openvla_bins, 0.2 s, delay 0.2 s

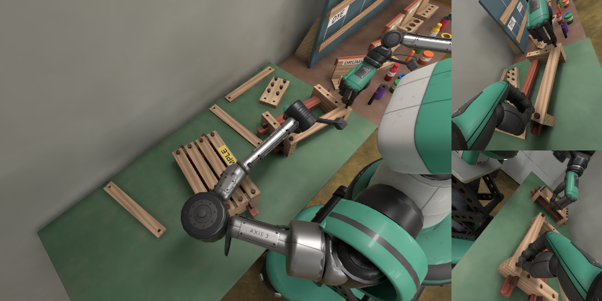R 456 -183 901, 6 51 86, -80 54 -27, 0, tips 15 43 124, 24 51 126, 6 52 125, -10 40 65, -21 39 59. L 235 -67 816, 5 52 85, -26 83 -49, 0, tips 15 -44 118, 23 -48 124, 5 -46 123, -10 -43 57, -22 -41 51. Base. Camera 828, -6 -52 -85

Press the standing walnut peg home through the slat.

128 132 135 128 128 128 0 127 123 133 129 131 130 129 130 130 128 128 126 129 128 127 128 128 128 128 128 128 8 128 132 129 129 126 129 128 126 129 128 128 128 128 128 129 128 128 128
